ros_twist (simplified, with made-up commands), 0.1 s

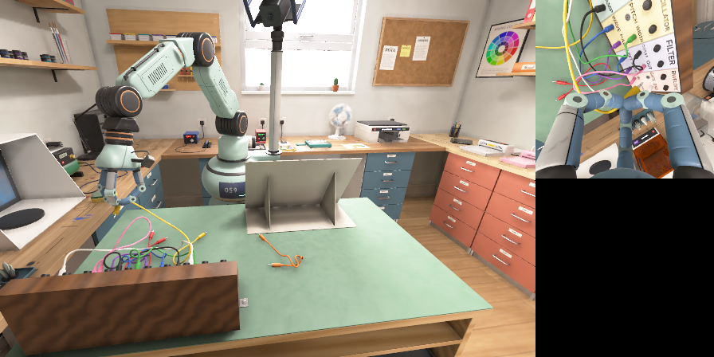R 567 -282 1050, 28 -10 -96, 53 -81 24, 1, tips 0 -9 133, 6 3 130, -7 6 134. Base. Camera 1140 12 1339, -92 13 -38, 13 99 1

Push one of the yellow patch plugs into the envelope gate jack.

twist: {linear: {x: 0.097, y: -0.139, z: -0.138}, angular: {x: -0.33, y: 0.31, z: 0.24}}
gripper: {position: 0.000}
thumb: {thumb_x: 0.000, thumb_y: 0.000, thumb_z: 0.000}
index: {index_x: 0.000, index_y: 0.000, index_z: 0.000}
middle: {middle_x: 0.000, middle_y: 0.000, middle_z: 0.000}
cmd_vel: {linear: {x: 0.000, y: 0.000}, angular: {z: 0.00}}
